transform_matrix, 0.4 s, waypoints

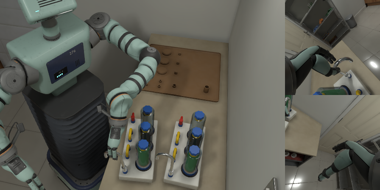R 471 -404 1127, 0 0 -100, 100 0 0, 81, tips 13 -10 103, 18 89 104, 3 90 105. L 517 -127 1010, 1 0 -100, -58 82 0, 23, tips 13 -21 104, 17 -57 105, 3 -58 106. Base. Camera 951 -449 1906, -45 50 -74, 74 67 0
right matrix: 0.000 1.000 -0.003 0.471 1.000 0.000 0.001 -0.404 0.001 -0.003 -1.000 1.127; gripper: 0.081; thumb: 0.013 -0.010 0.103; index: 0.018 0.089 0.104; middle: 0.003 0.090 0.105
left matrix: -0.815 -0.579 0.006 0.517 -0.579 0.815 0.000 -0.127 -0.005 -0.003 -1.000 1.010; gripper: 0.023; thumb: 0.013 -0.021 0.104; index: 0.017 -0.057 0.105; middle: 0.003 -0.058 0.106
base: 0.000 0.000 0.000

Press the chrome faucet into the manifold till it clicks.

right matrix: 0.000 1.000 -0.002 0.471 1.000 0.000 0.001 -0.404 0.001 -0.002 -1.000 1.127
left matrix: -0.815 -0.579 0.006 0.511 -0.579 0.815 0.000 -0.133 -0.005 -0.003 -1.000 1.011; gripper: 0.024; thumb: 0.012 -0.021 0.104; middle: 0.003 -0.058 0.105
